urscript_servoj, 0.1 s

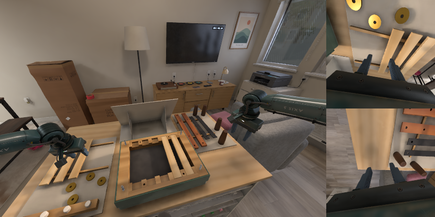R joints 107 55 -116 87 -88 77 -90, 522 -378 190, 8 -12 -99, 87 50 1, 50. L joints 100 75 -121 105 -107 57 -131, 460 418 108, 29 7 -96, -23 97 0, 48. Torso joints 412. Base. Camera 119 1 583, 86 1 -52, 1 -100 0
servoj([1.8618, 0.9657, -2.0320, 1.5127, -1.5405, 1.3487, -1.5719]) # right
rq_move(140) # right
servoj([1.7510, 1.3095, -2.1100, 1.8287, -1.8614, 0.9977, -2.2868]) # left
rq_move(144) # left
set_torso([0.412])
set_base([0.000, 0.000, 0.0000])

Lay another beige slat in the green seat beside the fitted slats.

servoj([1.6890, 1.3184, -2.1196, 1.7243, -1.8392, 0.9097, -2.3868]) # left
set_base([0.000, 0.000, -0.0003])
